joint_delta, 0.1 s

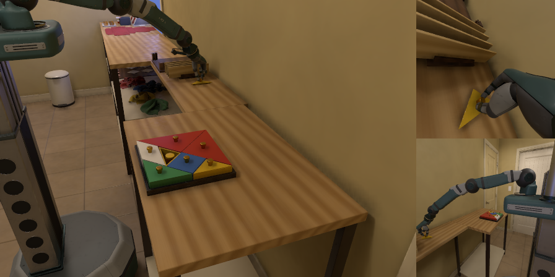R joints -22 92 34 19 -12, 751 290 30, 2 -13 -99, 85 52 -5, 4, tips 15 32 124, 16 60 125, 7 44 68. Torso joints 847. Base. Camera 255 -1203 532, 30 82 -48, 94 -34 -1

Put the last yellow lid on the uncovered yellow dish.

R500445566489500496t501510497i501491497m500500498 B500500500
